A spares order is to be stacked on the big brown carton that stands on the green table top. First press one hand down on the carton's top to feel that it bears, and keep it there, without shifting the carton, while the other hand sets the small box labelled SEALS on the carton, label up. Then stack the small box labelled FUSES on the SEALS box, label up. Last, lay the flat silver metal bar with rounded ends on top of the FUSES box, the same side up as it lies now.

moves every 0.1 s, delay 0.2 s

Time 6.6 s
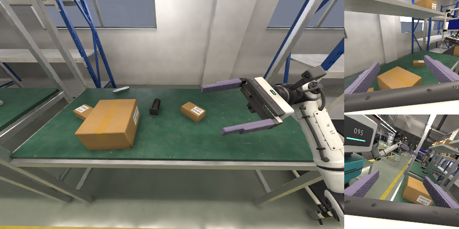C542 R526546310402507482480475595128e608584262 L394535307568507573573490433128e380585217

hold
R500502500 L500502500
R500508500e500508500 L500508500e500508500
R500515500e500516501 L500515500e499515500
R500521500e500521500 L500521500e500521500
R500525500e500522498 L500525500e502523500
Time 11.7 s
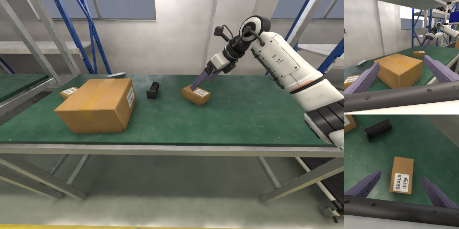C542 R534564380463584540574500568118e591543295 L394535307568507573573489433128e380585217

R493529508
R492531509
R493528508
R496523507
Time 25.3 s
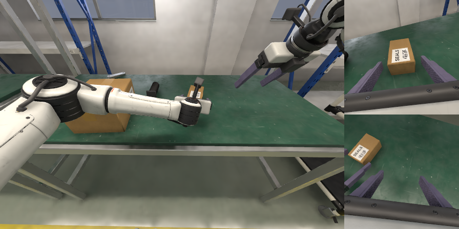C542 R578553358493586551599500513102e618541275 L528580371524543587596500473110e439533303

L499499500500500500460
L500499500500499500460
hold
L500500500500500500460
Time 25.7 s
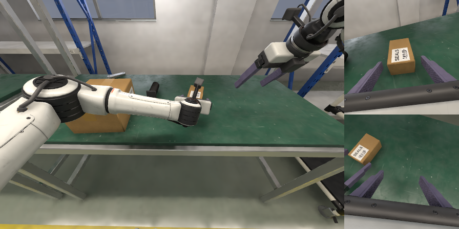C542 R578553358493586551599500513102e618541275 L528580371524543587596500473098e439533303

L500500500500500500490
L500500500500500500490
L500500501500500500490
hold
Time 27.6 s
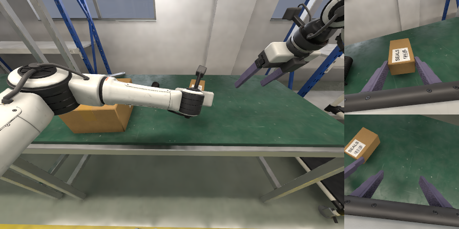C542 R578553358493586551599500513102e618541275 L528571371524543587597500474073e439528302

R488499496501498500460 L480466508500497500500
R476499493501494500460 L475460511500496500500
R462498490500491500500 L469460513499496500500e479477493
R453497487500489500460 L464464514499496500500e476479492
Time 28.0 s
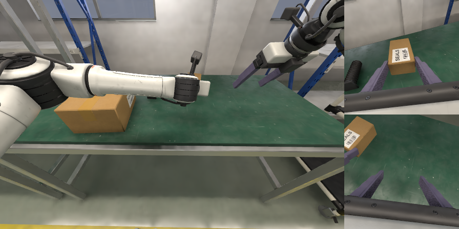C542 R573553356491585551599500517090e617541276 L520558374520543588597500478073e432521301

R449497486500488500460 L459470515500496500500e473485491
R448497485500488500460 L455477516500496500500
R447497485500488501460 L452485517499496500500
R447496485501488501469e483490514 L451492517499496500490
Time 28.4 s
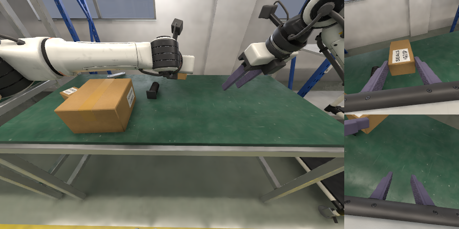C542 R551552350482585549594500534031e611541282 L502544381515545588599499483066e420514297

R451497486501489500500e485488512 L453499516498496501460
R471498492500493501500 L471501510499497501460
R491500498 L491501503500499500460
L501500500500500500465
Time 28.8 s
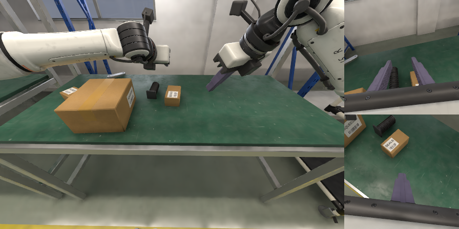C542 R532551345475585547588500548000e604537288 L483543387510546588599499488024e410514293

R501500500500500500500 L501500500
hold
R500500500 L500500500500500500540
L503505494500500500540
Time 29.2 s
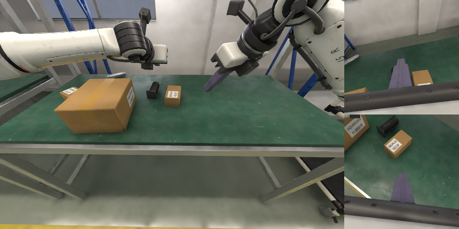C542 R532551345475585547588500548000e604538287 L484543387511546588599499488000e410514293

L509513486501500500540
L516522477501499500540
L520528471501499500540
L522531468502499500540
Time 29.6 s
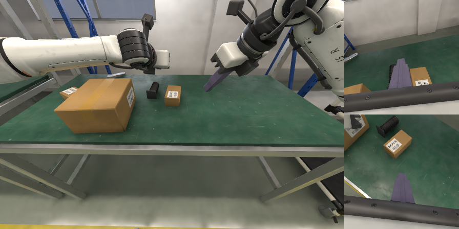C542 R532551345475585547588500548000e604537288 L487548381510546588599499489017e410516294

L522532468502499500540e514510508
L520533473501500500540e516511508
L516531480501500500533e517515508
L510526488501499500500e512513506
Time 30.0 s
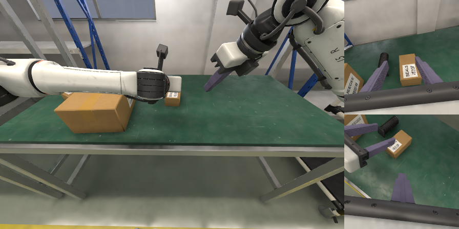C542 R532551345475585547588500548000e604537288 L497562368510543590599500490097e416522298

L505518493
L503510497
hold
hold
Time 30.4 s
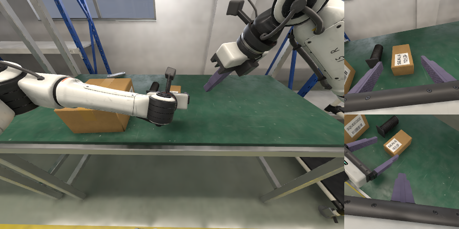C542 R532551345475585547588500548000e604537288 L500570364509542590600500490110e420526300

hold
L500507505
L501515511
L501519514
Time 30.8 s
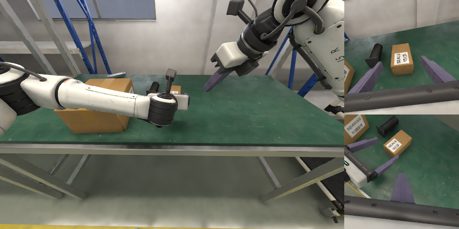C542 R532551345475585547588500548000e604537288 L500572365509542590600500491110e421527300

L502518513
L501514510
L500510507
hold
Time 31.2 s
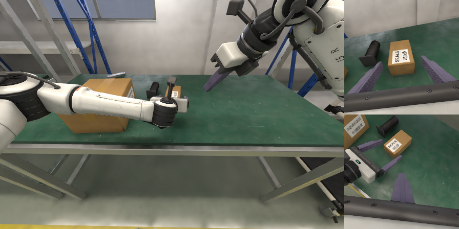C542 R532551345475585547588500548000e604537288 L500579370508542590600500491110e422532301

L500501501
hold
L500500500500500500460
L500500500500500500460
L500500500500500500460
L500500500500500500460
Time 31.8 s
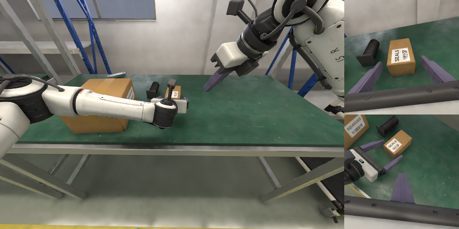C542 R532551345475585547588500548000e604537288 L500581371509542590600500490110e422533301

L500500500500500500460
L500500500500500500490
L500500500500500500490
L500500500500500500490
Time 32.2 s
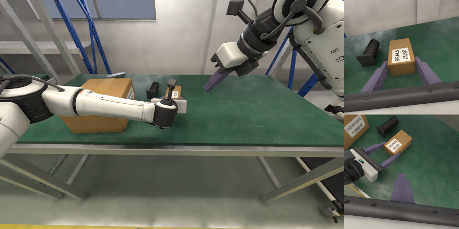C542 R532551345475585547588500548000e604537288 L500581371509542590600500490074e422533301

hold
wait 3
L500491500
L500481500e499488499
L499472503e498482498
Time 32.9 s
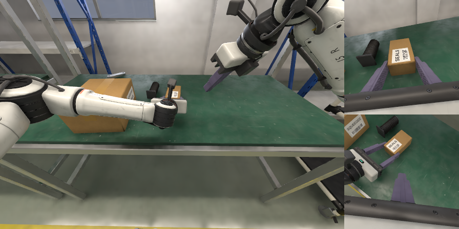C542 R532551345475585547588500548000e604537288 L500579371509543590600500490073e422532301

L498467505e496481497
L496465509e494482496
L495465512e496483496
L496469512e495486496
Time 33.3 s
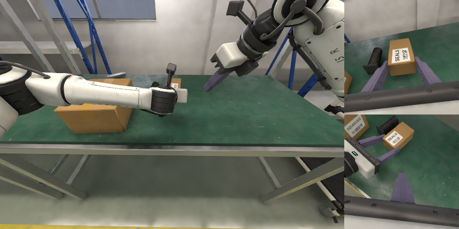C542 R532551345475585547588500548000e604538288 L499566374509543590600500490073e421524300

L496475510e497489497
L497481507
L498487505
L499493503
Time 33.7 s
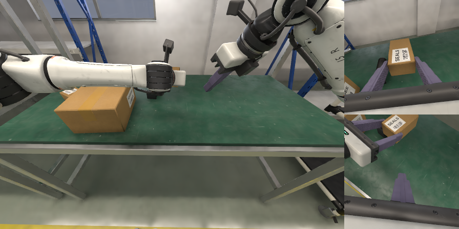C542 R532551345475585547588500548000e604538288 L498555378509543590600500490073e419519298

L499497501501500500500
hold
L500500500
L499500501
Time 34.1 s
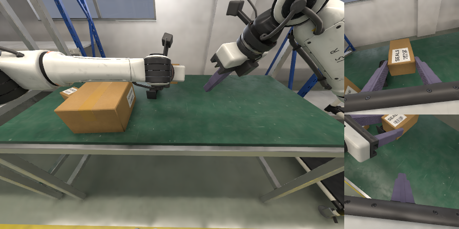C542 R532551345475585547588500548000e604538288 L497553379509542590600500490073e419518298

L493497504
L484493507500499500500
L475489511500498500500
L469487515499498500500
L464487517499498500500e479494490
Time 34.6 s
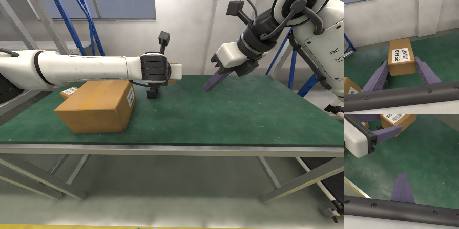C542 R532551345475585547588500548000e604538288 L491551382507543590600500492073e415518296

L462488517500497500500
L460491517500497500500
L459494517499497500500
L458497517499497500500
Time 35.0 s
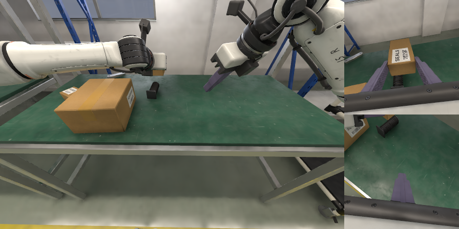C542 R532551345474585547588500548000e604538288 L476546389505544590600500495073e406516292

L458500516499497500500e483501490
L457501516499497500500
L457500516500497500500
L458501515500497501500
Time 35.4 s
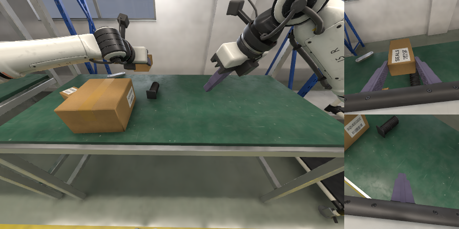C542 R532551345475585547588500548000e604537288 L458545396501546589600500499073e398517288

R498500499 L457502515499497501500
R489499496500497500500 L457504515499497500500
R476498493500494500500 L457505514500497500500e491503494
R462498490500491500500 L457505514500497500500
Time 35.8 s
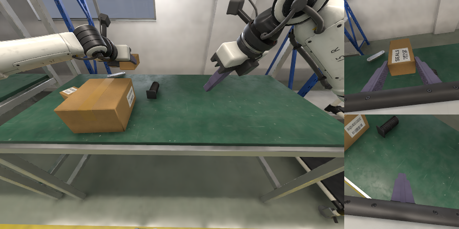C542 R531550344474585546588500548000e603537288 L438546403497548588600500503073e393520285

R453497486501490500500 L458505513500498500500
R449497485501489501500 L457508512500498500500
R449497485500488501500 L457508512501497500500
R454497486500489500500 L457509512
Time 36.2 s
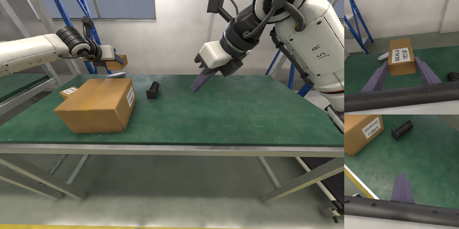C542 R513549339468584543580500560000e592535294 L419549409494549587600500507073e390522283

R460497488501491500500 L458510511501498501500
R471498491501493501500 L457511511501497500500e499505500
R482499494500495501500 L458511511502497500500
R491500497 L460514511
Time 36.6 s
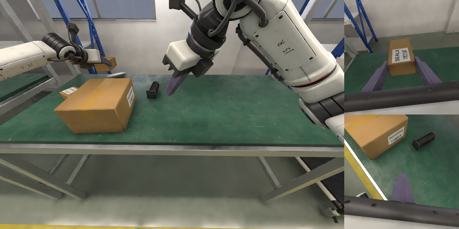C542 R494548334462584538570499571000e581533298 L400554414491548587599500510073e389526283

L461517511501498500500
L466519510501497500500
L472520509
L479521508500498501500
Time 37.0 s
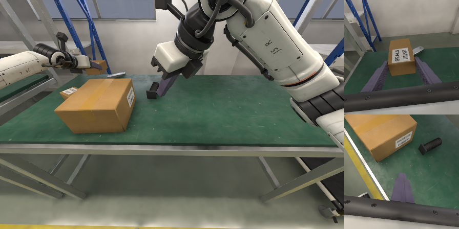C542 R490548333460584537568500573000e579533299 L382561419489547588599499513073e391531285

L485520506
L491515505501499500500
L494511503501499500500
L497505502
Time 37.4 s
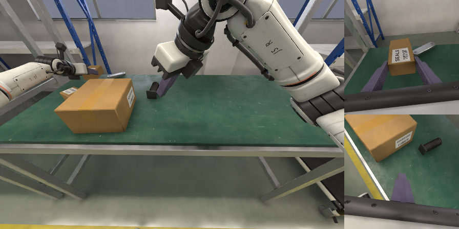C542 R490548333460584537568500573000e579533299 L374570422486547587599500516073e396537289

hold
hold
L500505502501500500500
L500511504
